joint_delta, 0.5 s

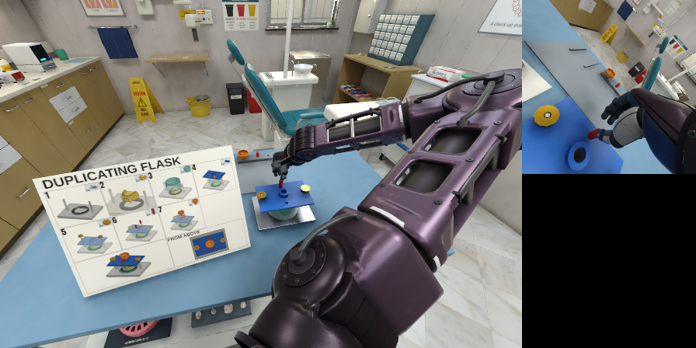R joints 44 125 -69 127 59 -37 67, 288 -486 125, 0 0 -100, 82 -57 0, 15, tips 13 25 104, 20 53 105, 5 53 105, -8 34 54, -18 33 48. Torso joints 620. Base. Head -57 41. Camera 95 -74 529, 41 -63 -66, -84 -54 0

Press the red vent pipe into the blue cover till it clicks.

R506474474486463504520499t500500500i500500500m500500500r500500501l501500502 B500500500
